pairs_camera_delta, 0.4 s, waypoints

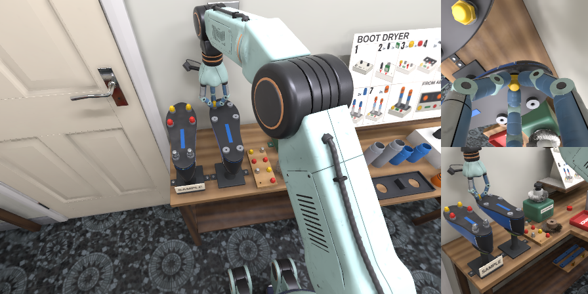R -22 -157 686, 1 61 79, 79 -49 37, 12, tips 0 -14 146, 12 6 146, -12 7 146. Base. Head -9 52. Camera 647, 0 -62 -79

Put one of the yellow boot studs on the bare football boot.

position x=+1 y=+1 z=+3 rotation rx=+0.0 ry=-2.1 rz=-2.5 grip=+1 thumb thumb_x=+0 thumb_y=-2 thumb_z=+0 index index_x=+2 index_y=+1 index_z=+0 middle middle_x=-2 middle_y=+1 middle_z=+0 | base forward=+0 left=+0 turn_left=+0.0
